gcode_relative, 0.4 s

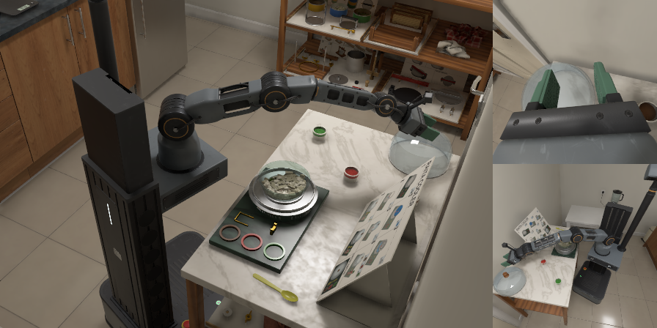R 651 -544 182, 61 -66 -44, -74 -67 0, 54. Base. Camera -742 -1157 1222, 52 55 -65, 74 -68 2

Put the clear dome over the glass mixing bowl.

G91 G1 X27.0 Y19.7 Z6.9 A-1.3 B-0.9 C0.5 S53.5
